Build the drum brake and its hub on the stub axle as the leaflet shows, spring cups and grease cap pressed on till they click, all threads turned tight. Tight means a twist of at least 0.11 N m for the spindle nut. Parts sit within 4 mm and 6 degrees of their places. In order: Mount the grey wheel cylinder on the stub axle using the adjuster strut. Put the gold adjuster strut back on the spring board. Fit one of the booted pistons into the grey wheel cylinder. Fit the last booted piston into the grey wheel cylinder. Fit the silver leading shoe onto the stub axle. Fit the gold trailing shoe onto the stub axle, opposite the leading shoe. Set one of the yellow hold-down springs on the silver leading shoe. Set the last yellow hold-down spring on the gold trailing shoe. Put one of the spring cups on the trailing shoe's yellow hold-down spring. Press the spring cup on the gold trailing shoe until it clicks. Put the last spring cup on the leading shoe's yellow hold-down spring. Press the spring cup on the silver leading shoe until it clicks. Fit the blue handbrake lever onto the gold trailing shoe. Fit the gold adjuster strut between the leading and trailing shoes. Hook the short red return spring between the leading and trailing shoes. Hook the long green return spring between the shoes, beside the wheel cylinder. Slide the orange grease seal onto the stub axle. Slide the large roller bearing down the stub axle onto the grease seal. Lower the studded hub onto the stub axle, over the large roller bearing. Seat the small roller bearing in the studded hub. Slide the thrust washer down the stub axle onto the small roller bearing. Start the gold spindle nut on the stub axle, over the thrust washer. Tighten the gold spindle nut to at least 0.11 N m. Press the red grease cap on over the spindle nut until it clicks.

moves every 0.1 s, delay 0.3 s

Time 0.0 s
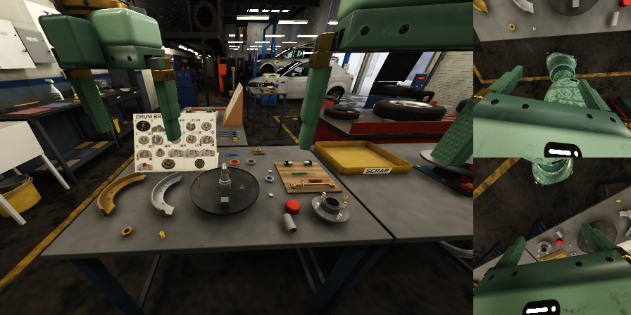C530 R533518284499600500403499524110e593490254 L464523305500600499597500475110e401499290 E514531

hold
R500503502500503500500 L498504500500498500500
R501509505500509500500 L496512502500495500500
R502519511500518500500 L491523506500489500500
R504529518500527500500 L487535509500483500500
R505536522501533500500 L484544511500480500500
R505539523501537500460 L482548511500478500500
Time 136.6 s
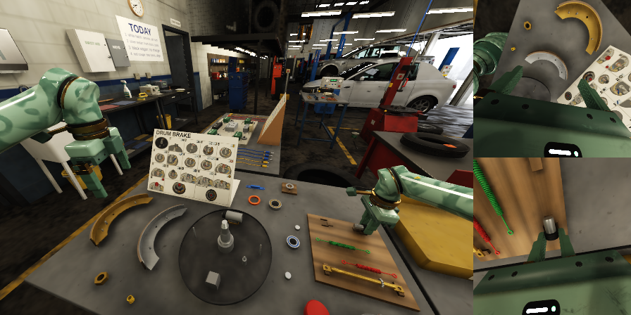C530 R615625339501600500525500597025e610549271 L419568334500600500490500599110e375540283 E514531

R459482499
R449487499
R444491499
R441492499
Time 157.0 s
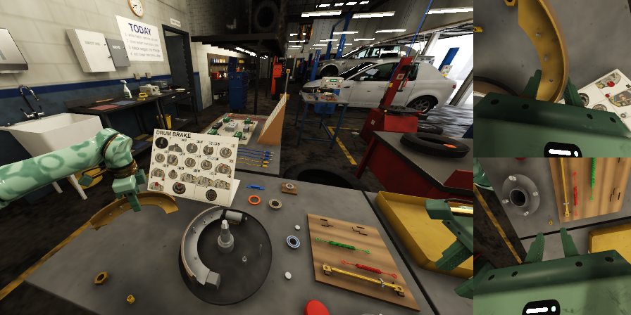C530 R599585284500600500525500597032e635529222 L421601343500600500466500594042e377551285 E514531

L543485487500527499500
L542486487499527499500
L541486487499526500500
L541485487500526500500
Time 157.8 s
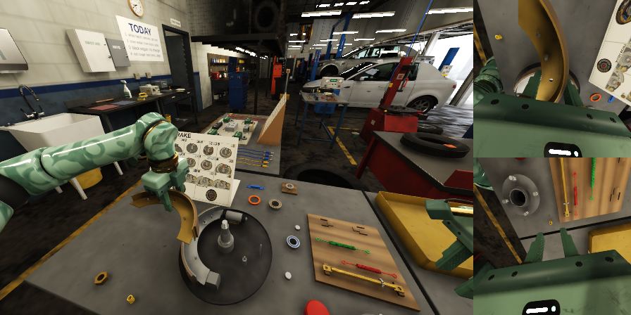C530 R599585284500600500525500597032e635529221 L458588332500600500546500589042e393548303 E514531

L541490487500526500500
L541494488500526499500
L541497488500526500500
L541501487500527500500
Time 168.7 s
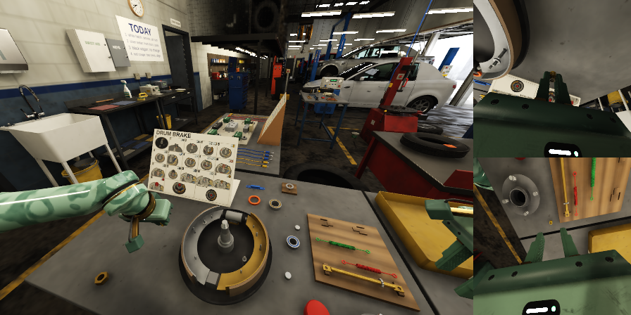C530 R599585284500600500525500597032e635529222 L444607331499593537400501494011e375554282 E514531

L524491496499461501500e543477539
L526492493499461500500e543476533
L526494492499462500500e541479526
L524500492500467500500e536487519
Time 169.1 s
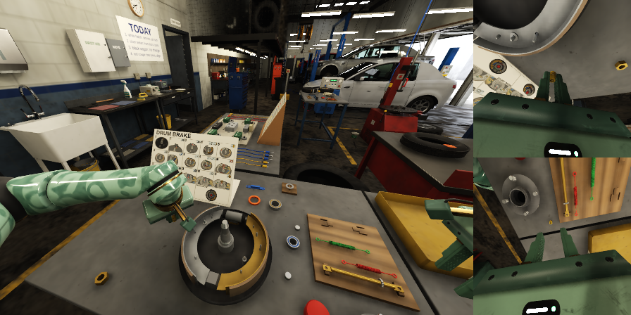C530 R599585284500600500525500597032e635529222 L453603331477593530421500439011e391554301 E514531

L520507492500474500500e528496513
L512510494500485499500e517501507
L505510498500493499500e506503502
L501506499
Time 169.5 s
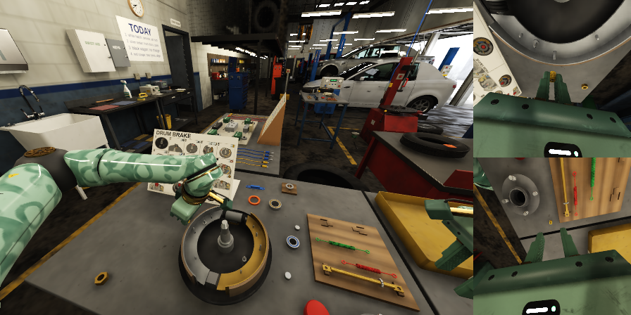C530 R599585284500600500525500597032e634528222 L464602328465593514463500407011e409545313 E514531

hold
hold
hold
hold
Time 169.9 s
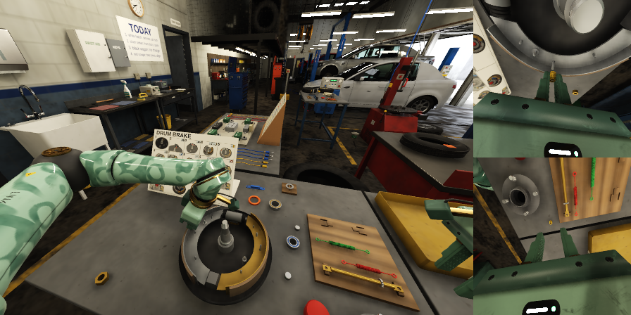C530 R599585284500600500525500597032e635529222 L466606327464593510474500404011e414546315 E514531

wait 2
L500501501
L499502501e499497500
L499506501e502497501
L500509500e502501501
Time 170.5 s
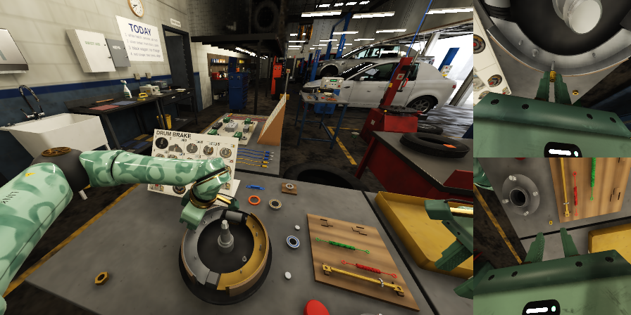C530 R599585284500600500525500597032e635529222 L466605327464593510473500404011e414546315 E514531

L500512499e501506500
L500515499
L500513500
L500510500
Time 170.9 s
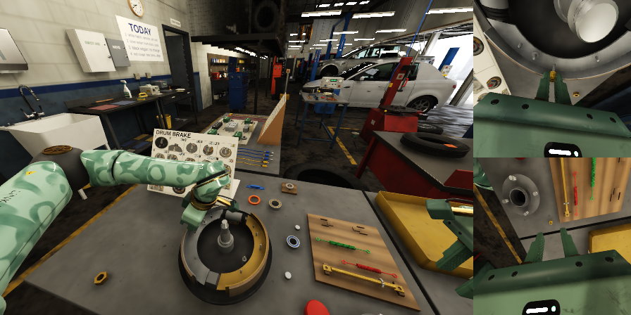C530 R599584284500600500525500597032e634529221 L466608327464593510473500404011e414545315 E514531

L500505500
hold
hold
L500500499500500500510
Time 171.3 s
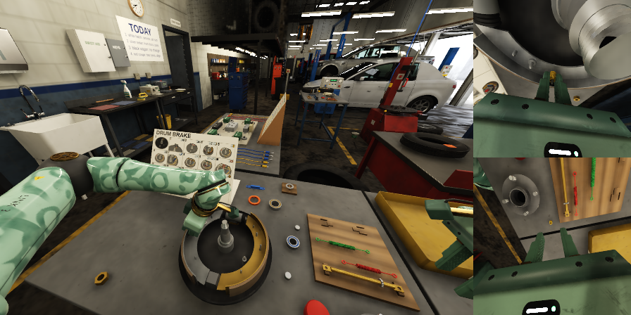C530 R599585284500600500525500597032e635529222 L466614327464593510473500404011e414549315 E514531

L500500499500500500507
hold
hold
hold
hold
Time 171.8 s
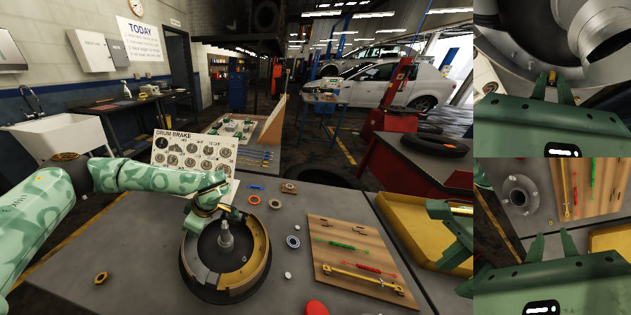C530 R599585284500600500525500597032e635529222 L466614327464593510473500404020e415549315 E514531

R502508498 L499493500
R505519496 L499485500
R510534493 L498475499
R514547491 L494467497
R515552490500499500500 L484463495
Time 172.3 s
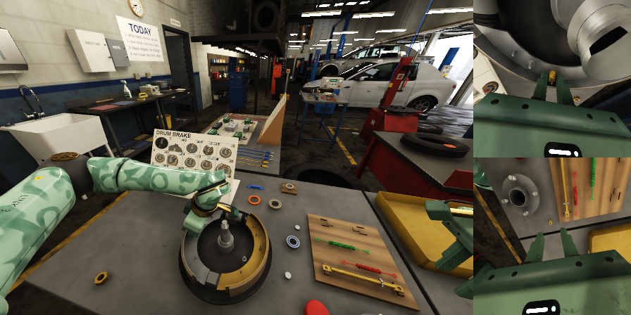C530 R599586284500600500525500597032e635529221 L466613327464593510473500404018e414549315 E514531

R514551490 L474462493
R510539492 L466464490
R507525495e501513493 L463467489
R504511497501500500500 L471476492
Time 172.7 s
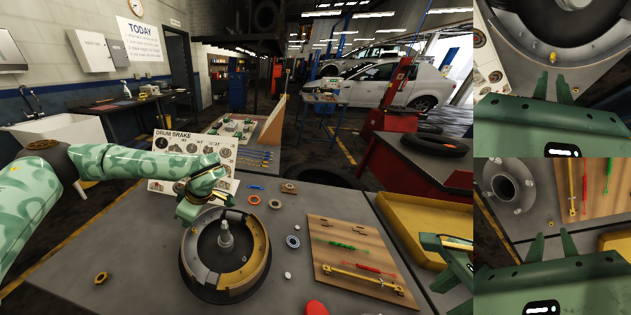C530 R604605280500600499525501597032e636537218 L463600326464593510473500404018e410540313 E514531

L481485494
R500500500 L491493497499499501500
hold
hold
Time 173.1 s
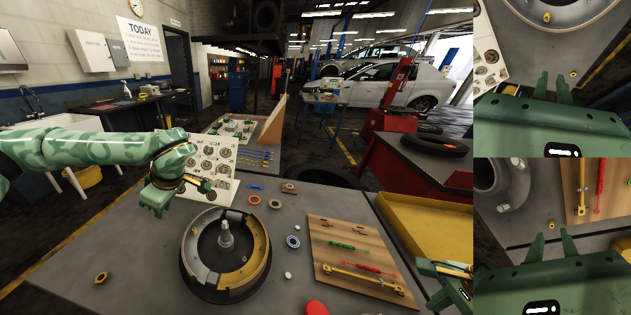C530 R608617278500600500525500597032e637543216 L449586323465593510473500404018e397532305 E514531

hold
hold
hold
hold
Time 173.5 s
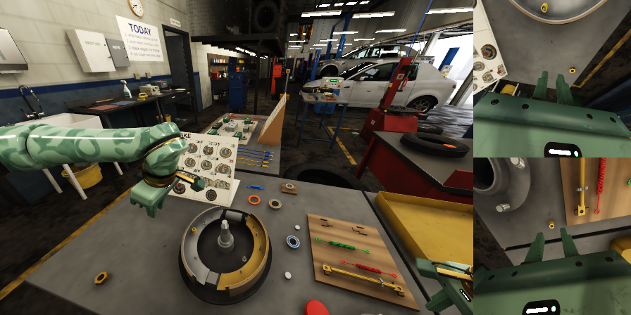C530 R608618278500600500525500597032e637543215 L447584322464593509474499404018e395531303 E514531

R500512500
R500524499
R500525499
R499521499
R499516499 L499499499
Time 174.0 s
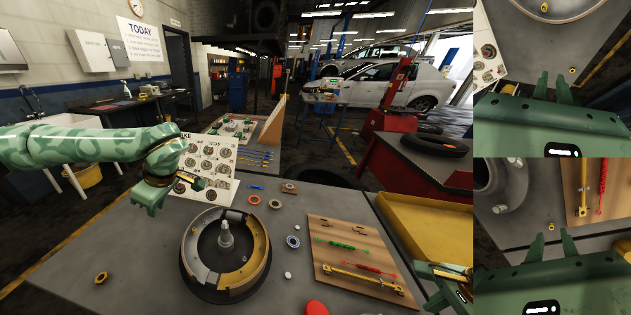C530 R608621278500600500525500597032e637543216 L447584322464593509474499403018e395531303 E514531

R499511499
R500506500500499500500
hold
L500500500
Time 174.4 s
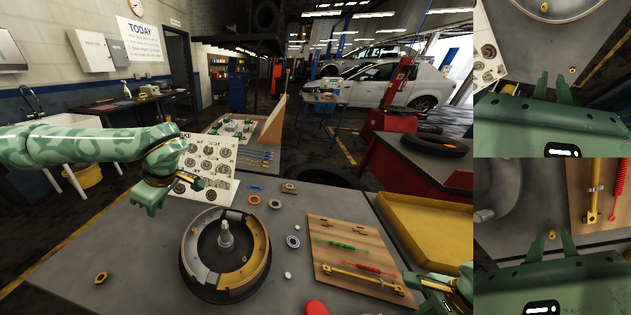C530 R608630278500600500525500597032e637545219 L446584322464593509474499403018e395531303 E514531

R500499499500500500474
hold
hold
hold
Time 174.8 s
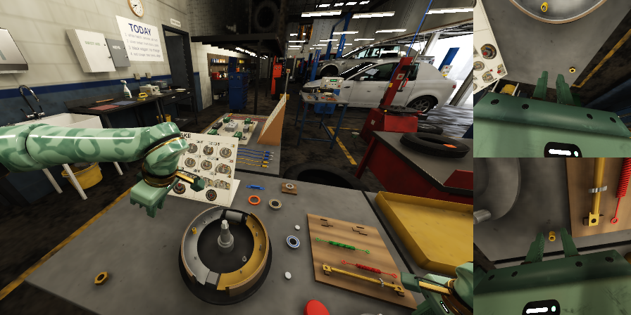C530 R608631278500600500524500597032e637546220 L446584322464593509474499403018e395531303 E514531

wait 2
R499493500
R497485501
R487478505
R475474510500501500500
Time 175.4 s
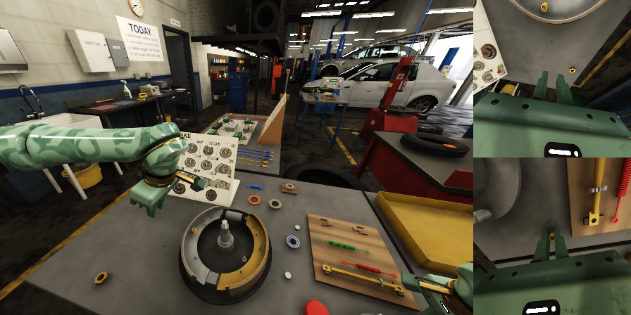C530 R608631278500600499524500597011e637546220 L446584322464593509474499403018e395531303 E514531

R461475515
R450477520e492486543
R444480522e486486552
R443483522e481489553
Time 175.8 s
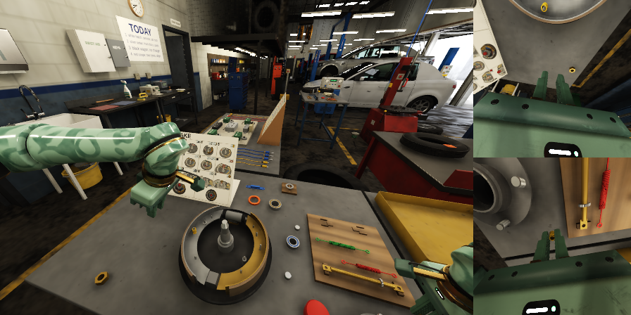C530 R600621281500600500525500597011e636543222 L446584322464593509474499403018e395531303 E514531

R442485522e475491554
R442485522501501501500e470492552
R443485522
R442485523
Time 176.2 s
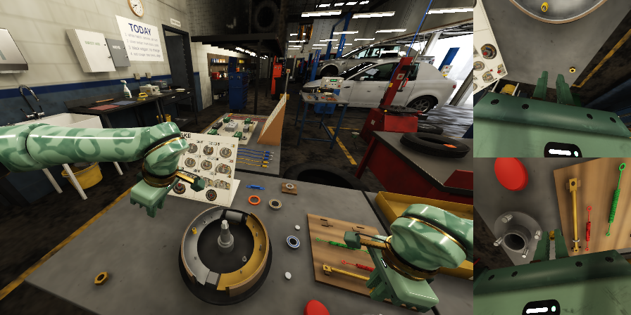C530 R576612290501600499525500597011e630538243 L446584322464593509474499403018e395531303 E514531

R442486523
R443486522
R442486523
R444487522
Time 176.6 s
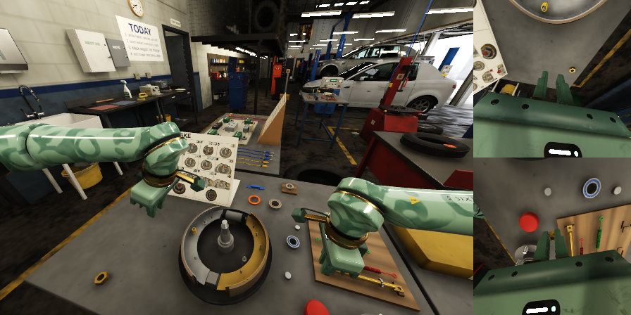C530 R551606300501600500526500597011e615535266 L446584322464593509474499403018e395531303 E514531

R450494520501501501500
R459502516
R475508510
R489510505
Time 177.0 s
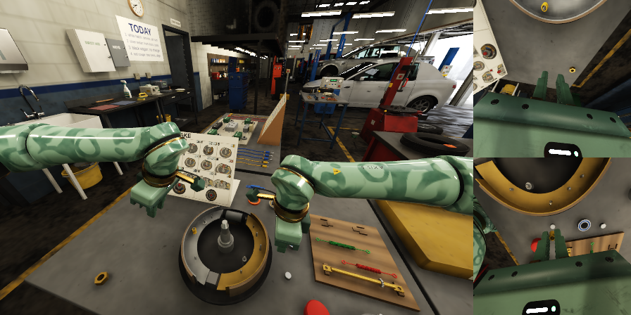C530 R526600310501600499526501597011e593533281 L446584322464593509474499403018e395531303 E514531

hold
R500502501
hold
hold
